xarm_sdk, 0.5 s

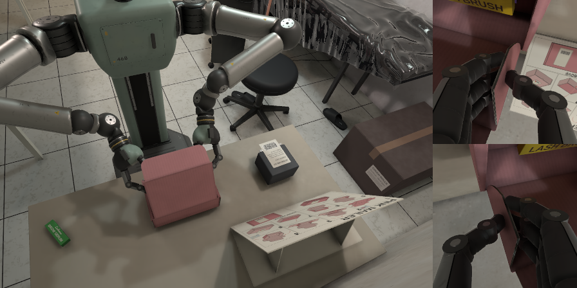R 571 -99 135, 86 26 -43, -20 96 19, 0, tips 0 -7 144, 23 8 147, 0 7 146, -23 6 146. L 581 100 143, 81 -24 -53, 16 97 -20, 0, tips 0 8 144, 23 -7 147, 0 -7 146, -23 -7 144. Base. Camera 970 -94 898, -51 28 -81, 39 92 7
right.set_servo_cartesian([570.7, -99.5, 134.8, 156.0, 61.7, 170.1])
right.set_gripper_position(0)
right.move_thumb(0.0, -7.3, 143.7)
right.move_index(23.0, 8.4, 147.2)
right.move_middle(0.0, 7.4, 146.1)
right.move_ring(-23.0, 6.1, 145.9)
left.set_servo_cartesian([580.9, 100.2, 142.8, -159.1, 55.5, -171.8])
left.set_gripper_position(0)
left.move_thumb(0.0, 7.8, 144.0)
left.move_index(23.0, -7.5, 147.0)
left.move_middle(0.0, -7.0, 146.4)
left.move_ring(-23.0, -7.1, 144.4)
base.move(0.0, 0.0, 0.0)

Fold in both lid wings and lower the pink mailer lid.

right.set_servo_cartesian([562.8, -98.5, 118.8, 153.4, 70.0, 170.7])
right.move_thumb(0.0, 13.7, 131.8)
right.move_index(23.0, -8.1, 139.4)
right.move_middle(0.0, -4.4, 140.4)
right.move_ring(-23.0, -4.4, 141.1)
left.set_servo_cartesian([570.4, 96.6, 129.4, -155.4, 62.8, -171.1])
left.set_gripper_position(3)
left.move_thumb(0.0, -12.1, 133.8)
left.move_index(23.0, 8.6, 138.9)
left.move_middle(0.0, 5.9, 140.2)
left.move_ring(-23.0, 0.9, 141.4)
